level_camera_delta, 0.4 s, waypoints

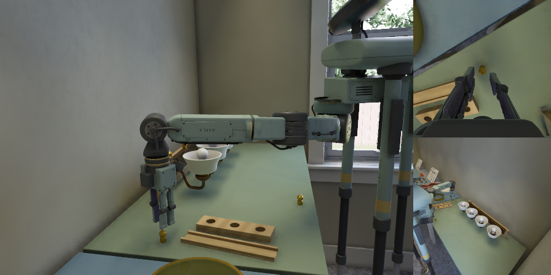R -138 382 785, 0 100 0, -74 0 68, 32. Base. Camera 454, -1 21 98, 100 5 0

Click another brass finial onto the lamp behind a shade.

R499545500500500500500 B500500500
